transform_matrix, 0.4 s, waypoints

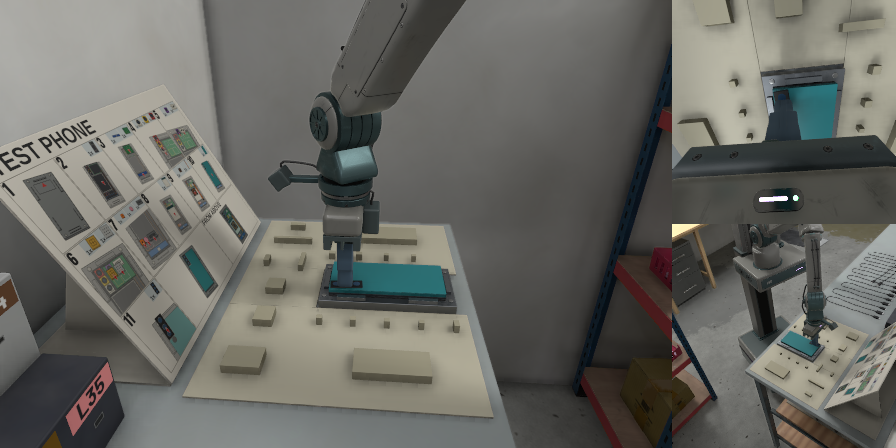R 608 -116 37, 1 0 -100, 31 -95 1, 0. Camera 391 393 390, 37 -82 -44, -91 -41 -1
matrix: 0.950 0.313 0.006 0.608 0.313 -0.950 -0.004 -0.116 0.004 0.006 -1.000 0.037; gripper: 0.000

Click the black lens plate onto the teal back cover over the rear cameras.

matrix: 0.950 0.314 0.004 0.607 0.314 -0.950 -0.002 -0.115 0.003 0.003 -1.000 0.039
